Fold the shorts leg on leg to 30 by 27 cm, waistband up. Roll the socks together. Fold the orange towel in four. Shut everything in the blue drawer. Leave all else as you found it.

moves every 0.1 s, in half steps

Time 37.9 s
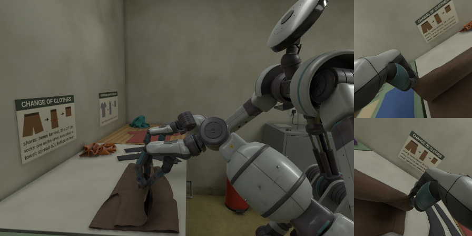C509 R468584499460592503409460506000t522542653i529561654m505558653e582577584 L481571393460592502592540494000t522452653i530441654m508436655e608584326

R468468503499500490500 L456456505499500490500
R467468501499500490500 L451454504499500490500
R465466502499500490500 L449452503501502489500
R463466503499500490500 L447450503501500489500
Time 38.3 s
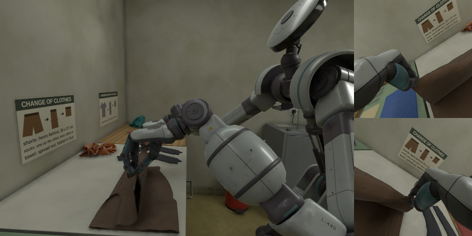C509 R461577500468595502406467506000t522542653i529561654m505558653e574574581 L471561393468595502595532494000t522452653i530441654m508436655e590579327

R461464503499500490500 L447448503499500490500
R461464501499500490500e452470485 L445442504499500490500
R459460504499500490500 L442438503499500490500
R457462504499500490500 L443440504500500492500
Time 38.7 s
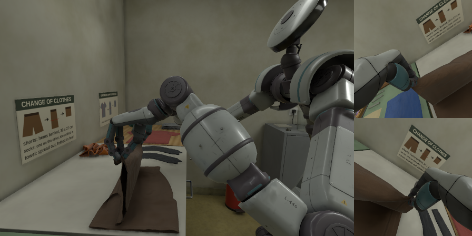C509 R453569500475597502403475506000t522542653i529561654m505558653e564568578 L460550394475597501597525494000t522452653i530441654m508436655e572572332

R457464502499500490500 L443446504500500492500
R457470502499500490500 L442454503500500492500
R457476502499500490500 L440462503499500490500
R457488502500500492500 L440478503500500492500
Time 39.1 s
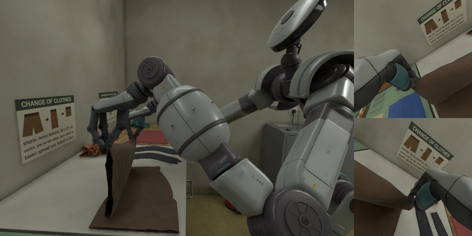C509 R444564501482598501402482506000t522542653i529561654m505558653e555563574 L448541395482598501598518494000t522452653i530441654m508436655e557564338

R456494505500500494500 L439488504500500494500
R457500504498500494500 L439494504500500494500
R459498502498500494500 L439494504498500494500
R461502501498500494500e476482484 L440494503499500496500
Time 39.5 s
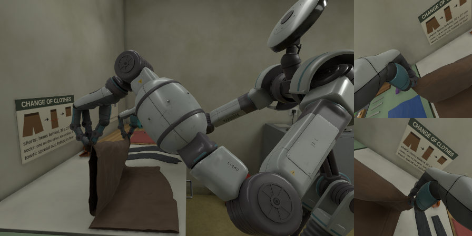C509 R437564501486599501401486506000t522542653i529561654m505558653e550560569 L437540395487599501599513494000t522452653i530441654m508436655e547558344

R461502501501500496500 L442496503499500496500
R462506505501500496500 L446496501
R465506502499500496500 L446498501499500498500
R468508503 L451500502499500498500
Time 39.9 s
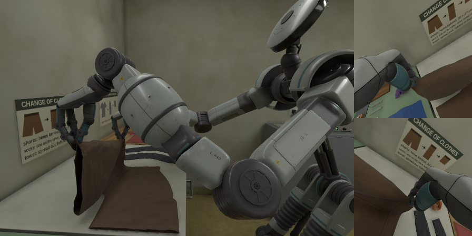C509 R429566502491600500401491506000t522542653i529561654m505558653e545556565 L425540396490600501599510493000t522452653i530441654m508436655e540554350

R471508502499500498500 L457498502499500498500
R482504503 L473498502
L489498499500500500500
hold
